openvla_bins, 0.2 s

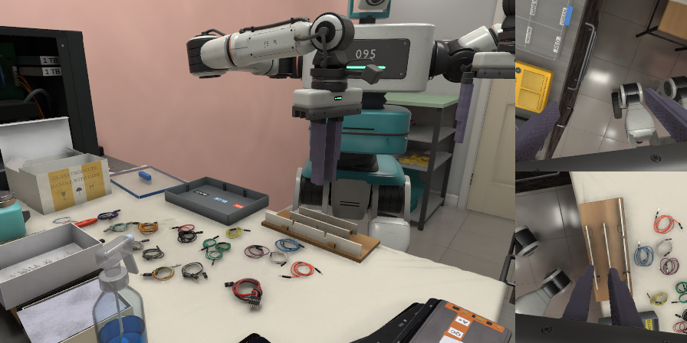R 128 9 665, 0 95 31, -84 17 -51, 22. L 488 -68 698, 0 95 31, -97 -8 23, 128. Camera 331, 0 -95 -31

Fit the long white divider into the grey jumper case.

116 151 119 128 102 119 43 128 128 128 128 128 128 255
